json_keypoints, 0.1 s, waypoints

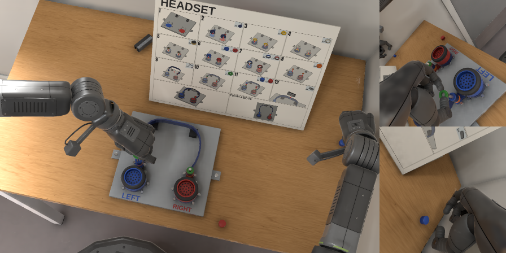R 565 -539 46, 9 -37 -93, 96 26 -1, 14, tips 17 27 107, 17 68 108, 7 43 74, -10 40 66, -22 39 59. L 398 -27 71, 0 0 -100, 25 97 0, 5, tips 18 -32 107, 18 -60 108, 6 -44 65, -10 -41 58, -22 -41 52. Base. Camera 116 -204 1083, 35 6 -93, 21 -98 1
{"right": {"points": [554.1, -494.6, 157.3, 548.8, -543.0, 46.3, 581.6, -534.0, 46.1], "thumb": [17.4, 26.6, 106.7], "index": [17.3, 67.7, 107.8], "middle": [6.6, 43.4, 74.4], "ring": [-10.0, 40.1, 65.9], "little": [-21.5, 38.8, 59.2]}, "left": {"points": [398.2, -26.7, 190.7, 401.4, -14.6, 70.7, 395.3, -38.6, 70.6], "thumb": [17.5, -32.3, 106.6], "index": [18.5, -59.7, 107.7], "middle": [6.3, -44.3, 64.8], "ring": [-10.3, -41.4, 57.8], "little": [-21.6, -40.9, 52.0]}, "base": [0.0, 0.0, 0.000]}

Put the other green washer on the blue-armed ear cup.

{"right": {"points": [554.2, -494.4, 157.7, 548.9, -542.9, 46.8, 581.9, -533.8, 46.6], "thumb": [17.3, 26.7, 106.7], "index": [17.2, 67.1, 107.7], "middle": [6.6, 43.4, 74.6], "ring": [-10.0, 40.0, 65.8], "little": [-21.4, 39.2, 58.7]}, "left": {"points": [396.4, -28.3, 190.3, 399.0, -18.4, 70.3, 394.0, -37.8, 70.3], "thumb": [17.6, -34.7, 104.6], "index": [19.1, -56.1, 105.9], "middle": [6.3, -44.4, 64.9], "ring": [-9.5, -40.9, 58.4], "little": [-21.2, -40.5, 52.1]}, "base": [0.2, -0.1, 0.000]}
